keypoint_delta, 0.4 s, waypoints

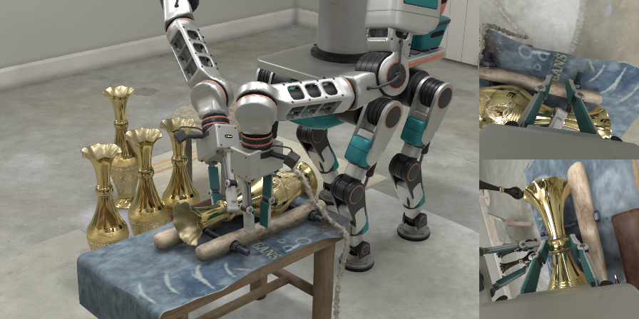R -35 782 1573, 11 77 -63, -51 59 63, 49. L 34 787 1515, 1 100 1, -75 1 -67, 34. Camera 1152, 0 39 92, 100 0 0

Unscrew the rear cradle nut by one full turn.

R500500500493507508507491491 L461500468498499499498501500
